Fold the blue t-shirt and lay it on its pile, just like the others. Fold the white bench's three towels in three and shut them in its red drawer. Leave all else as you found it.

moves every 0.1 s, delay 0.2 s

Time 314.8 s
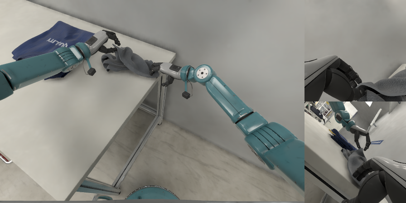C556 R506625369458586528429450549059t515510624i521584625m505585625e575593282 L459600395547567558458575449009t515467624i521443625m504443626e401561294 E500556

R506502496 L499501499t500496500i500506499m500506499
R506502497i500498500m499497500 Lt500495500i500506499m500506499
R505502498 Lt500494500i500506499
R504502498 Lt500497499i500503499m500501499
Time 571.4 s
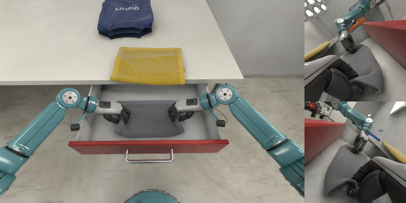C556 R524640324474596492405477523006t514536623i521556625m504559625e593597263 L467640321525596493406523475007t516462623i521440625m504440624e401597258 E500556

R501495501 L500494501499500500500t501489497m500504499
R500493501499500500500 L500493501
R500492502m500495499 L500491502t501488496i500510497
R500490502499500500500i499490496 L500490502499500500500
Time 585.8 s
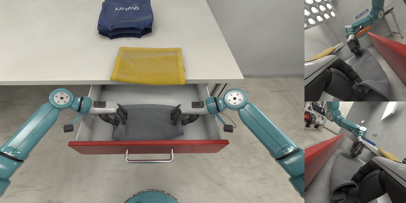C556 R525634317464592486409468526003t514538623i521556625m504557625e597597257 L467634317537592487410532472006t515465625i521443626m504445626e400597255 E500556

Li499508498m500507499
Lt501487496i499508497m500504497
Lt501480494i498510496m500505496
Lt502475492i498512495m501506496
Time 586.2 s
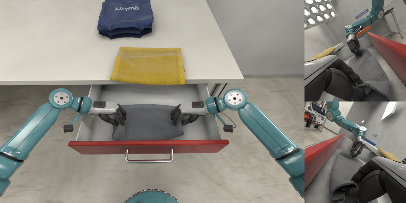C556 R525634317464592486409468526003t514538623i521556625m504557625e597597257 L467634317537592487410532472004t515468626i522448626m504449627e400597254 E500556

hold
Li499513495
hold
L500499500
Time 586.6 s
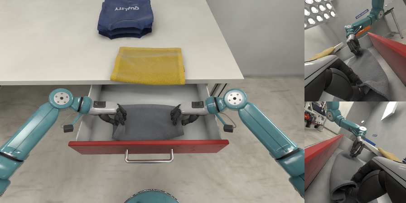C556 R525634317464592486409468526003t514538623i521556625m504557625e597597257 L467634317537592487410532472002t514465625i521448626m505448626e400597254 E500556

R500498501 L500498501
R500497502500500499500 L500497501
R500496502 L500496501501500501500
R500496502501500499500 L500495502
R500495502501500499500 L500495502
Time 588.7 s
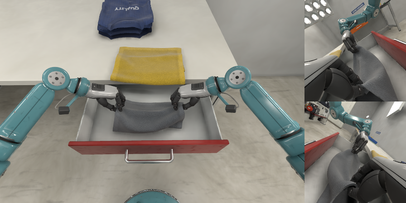C556 R525620328474596492406476523003t515538623i521556625m504557625e596591269 L466620327526596493406524475002t515465626i521448626m505448626e399591265 E500556

R501494507 L500495506503500501500
R501495506502500499500 L500496506
R501496506503500499500 L499496506502500501500
R500497506 L499496505502500501500
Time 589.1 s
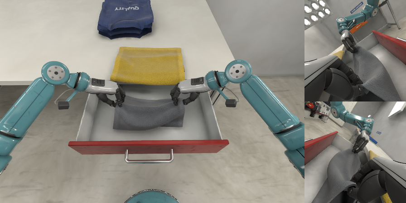C556 R525617331475597495405477522003t515538623i521556625m504557625e595590271 L466617330525597497406524476002t515465626i521448626m505448626e399590267 E500556

R500497505502500500500 L500497503502500500500
R500498504 L500498503502500500500
R500498503501500500500 L500498503
R500498503501500500500 L500498503501500501500
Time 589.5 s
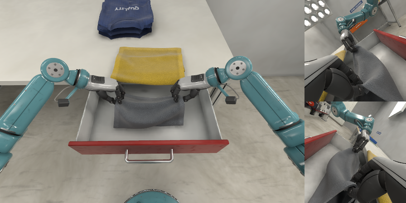C556 R525616333476597498405477521003t515538623i521556625m504557625e595589272 L466616332525597499406524477002t515465626i521448626m505448626e400590268 E500556

hold
hold
hold
hold
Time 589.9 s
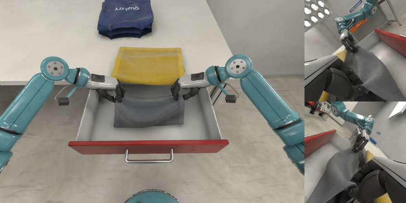C556 R525616334476597499405477521003t515538623i521556625m504557625e595589273 L466615333524597500405523477002t515465626i521448626m505448626e400590269 E500556

hold
R500499501501500500500 L500499502501500500500
R500498503 L500498504
R500498504501500500500 L499498505501500500500
R500498504501500500500 L499498505501500500500
R500498503502500500500 L500498505502500500500
R500498503502500500500 L500498505502500500500
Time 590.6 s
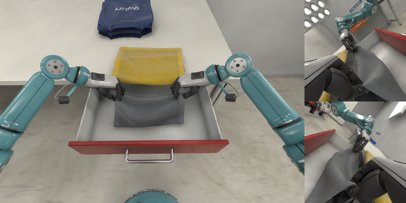C556 R525615336476597501405476520003t515538623i521556625m504557625e595589273 L466615335524597502405524478002t515465626i521448626m505448626e400589270 E500556

R500499503502500500500 L500498505502500500500
R500498504502500500500 L499498505502500500500
R501498503503500500500 L499498504502500500500
R501497503503500500500 L500497504503500500500
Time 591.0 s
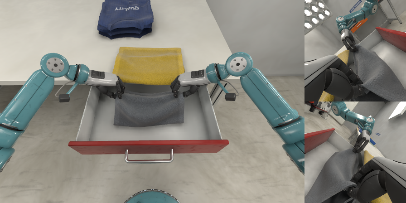C556 R525614337476597504405476519003t515538623i521556625m504557625e594589274 L466614337524597505405524478002t515465626i521448626m505448626e401589271 E500556

R500498501502500500500 L500497503503500500500
R500498501502500500500 L500497501
R500498499500500500500 L500498499
R500497497498500500500 L500498496498500500500
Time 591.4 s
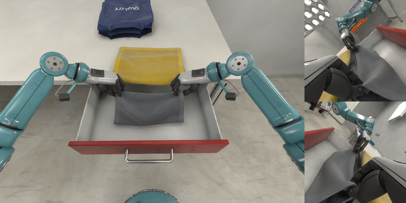C556 R525613338476597507405475519003t515538623i521556625m504557625e595589274 L466613338524597508405525479002t515465626i521448626m505448626e401589271 E500556

R500498494496500500500 L500498493496500500500
R500498492496500500500 L500498491495500500500
R500499491495500500500 L500499491495500500500
R500500491495500500500 L500500490496500500500
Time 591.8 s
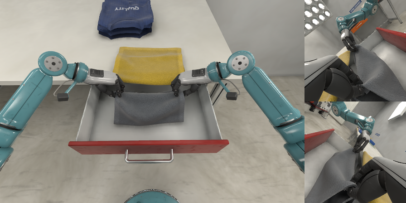C556 R525612337476597504405476520003t515538623i521556625m504557625e595588274 L466612336524597504405524478002t515465626i521448626m505448626e400589270 E500556

R500501491495500500500 L500501490496500500500
R500501491496500500500 L500502490495500500500
R500503492496500500500 L500503491495500500500
R500504492495500500500 L500504491495500500500
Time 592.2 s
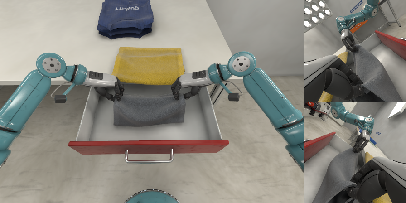C556 R525612332476597497405477521003t515538623i521556625m504557625e596588273 L466612332524597498405523477002t515465626i521448626m505448626e399589269 E500556

R500504492495500500500 L500504491496500500500
R500504492496500500500 L500504491496500500500
R500505492496500500500 L500505492496500500500
R500505492496500500500 L500505493496500500500
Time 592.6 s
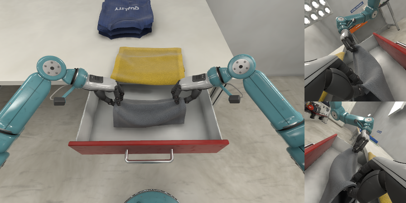C556 R525614329476597491405479523003t515538623i521556625m504557625e596589272 L466614327524597492406521475002t515465626i521448626m505448626e398589268 E500556

R501505493497500500500 L500505493497500500500
R501504494497500499500 L500505494497500500500
R500504495497500499500 L500505494497500500500
R500505496498500500500 L501505495497500500500
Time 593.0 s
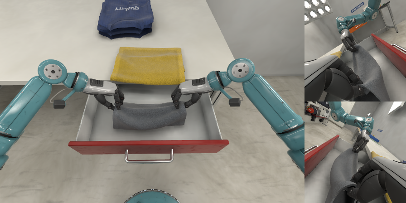C556 R526616325476596485405480524003t515538623i521556625m504556625e597590270 L466616324524596486406520474002t515465626i521448626m505448626e398590266 E500556

R500505496498500500500 L500504495498500500500
R500504496498500500500 L500504496498500500500
R500503496 L500503497
R500503497499500500500 L500503497499500500500
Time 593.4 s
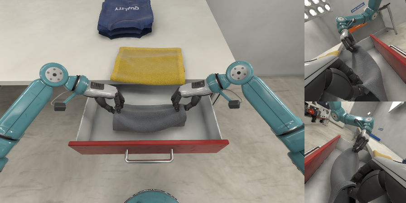C556 R525618323477596483405481525003t514538623i521556625m504556625e597590270 L466618322524596483406519473002t515465626i521448626m505448626e398590265 E500556

R500503497499500500500 L500503497499500500500
R500503497498500500500 L500503498499500500500
R500503498 L500503498499500500500
R500502498499500500500 L500502498499500500500
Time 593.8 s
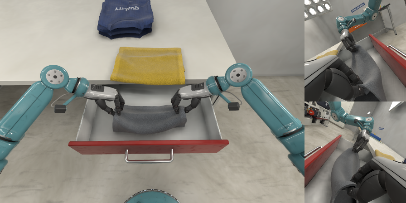C556 R525619322477595481405482525003t514538623i521556625m504556625e597591269 L466619320524595482406519473002t515465626i521448626m505448626e398591264 E500556

R500501499
hold
hold
hold
R500500499 L500501499499500500500
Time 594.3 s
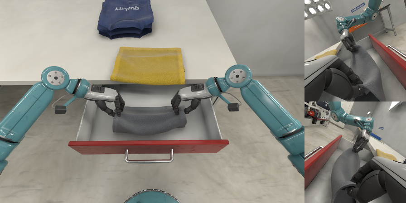C556 R525620321477595480405482525003t514538623i521556625m504556625e597591268 L466620320524595481406519473002t515465626i521448626m505448626e398591264 E500556

R500501498 L500501498
R500501497499500500500 L500501498
R500501497 L500501498
R500502497499500500500 L500502497499500500500
R500502496499500500500 L500502496
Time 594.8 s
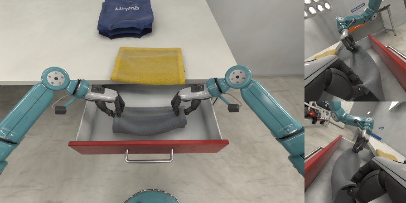C556 R525620320477595479405482525003t514538623i521556625m504556625e597591268 L466620319524595480406519473002t515465626i521448626m505448626e397591264 E500556

R500502495499500500500 L500502496499500500500
R500503495498500500500 L500502496499500500500
R500504495 L500503495498500500500
R500504494498500500500 L500504494498500500500
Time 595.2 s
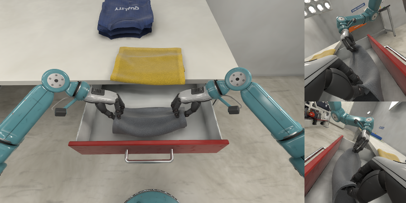C556 R525621318477595477405483526003t514538623i521556625m504556625e598592267 L466621317524595478406518472002t515465626i521448626m505448626e397592263 E500556

R500504494498500500500 L500505494498500500500
R500505494 L500505495498500500500
R500505494498500500500 L500505495498500501500
R500505495 L500505495
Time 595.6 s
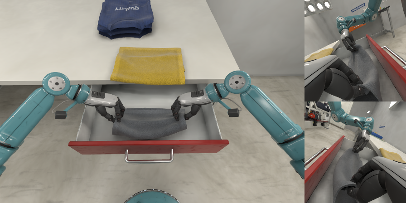C556 R525623316477594475405483526003t514538623i521556625m504556625e598592266 L466623315525594476406517472002t515465626i521448626m505448626e397592262 E500556

R500506495499499499500 L500506496499500500500
R500506495499499499500 L500506496499500500500
R500506496 L500506497499501501500
R501505497499500500500 L500505497499501501500
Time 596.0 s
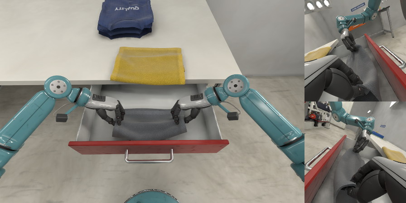C556 R525625314478594473405484526003t514538623i521556625m504556625e598593264 L466625313524594474406516472002t515465626i521448626m505448626e397593260 E500556

R501505497 L501505498
R500504498499500499500 L501505498499500500500
R500503498 L500503498
R500503499 L500503498
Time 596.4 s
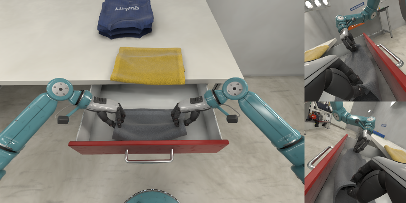C556 R526628312478593472405485526003t514538623i521556625m504556625e598593263 L466628312523593473405515472002t515465626i521448626m505448626e397593260 E500556

R500503499
R500502499499500500500 L500502500499500500500
hold
hold
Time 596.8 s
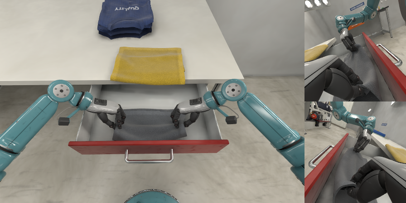C556 R526629312478593471404486526003t514538623i521556625m504556624e598594263 L466629311523593472405515472002t515465626i521448626m505448626e397593259 E500556

hold
R500501500 L500501499
R500501499
R500502498 L500502499500500501500
R500502499 L500502499
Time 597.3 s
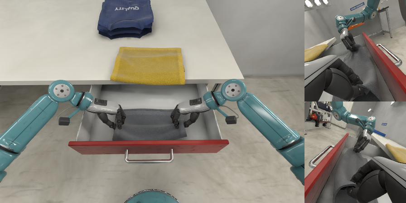C556 R526629311478593471404486526003t514538623i521556625m504556624e598594263 L466629311523593471405515472002t515465626i521448626m505448626e397593259 E500556

R500503499 L500503498
R500503498 L500503498
R500504497 L500504498
R500504498500500499500 L500504497
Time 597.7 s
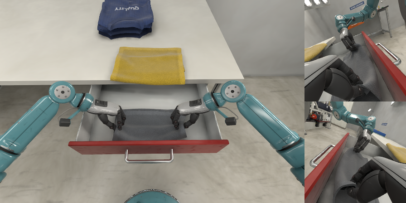C556 R526630311478593471404486526003t514538623i521556625m504556624e598594262 L466630310522593471405514472002t515465626i521448626m505448626e397594259 E500556

R500505498 L500505497500500501500
R500505497 L499505497
R500506497 L500506497
R500506497500499499500 L500506498
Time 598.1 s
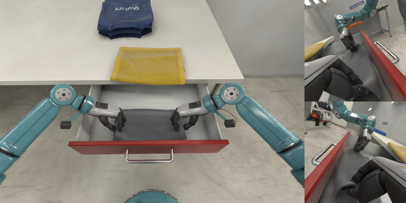C556 R526632310479593471404487526003t514538623i521556625m504556624e598594261 L466632309522593472405513472002t515465626i521448626m505448626e397594258 E500556

R500506497 L500506498499501501500
R500506498 L500506498
R500506498 L500506498
R500505498500500499500 L500505498
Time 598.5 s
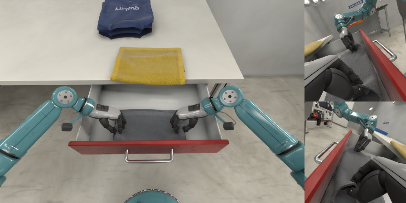C556 R526635309480594471404488525003t514538623i521556625m504556624e598595261 L466635308521593471405512473002t515465626i521448626m505448626e397594257 E500556

R500504498 L500504498500500501500
R500504499 L501504498
R500503499 L501503499
R500503500 L500503499
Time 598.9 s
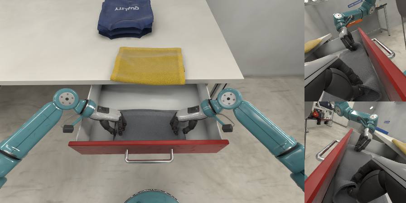C556 R526637308481594470404489525003t514538623i521556625m504556624e598595260 L466637308520594471404512473002t515465626i521448626m505448626e398595257 E500556

R500502500
R500502499 L500502500
L500501500
R500501500
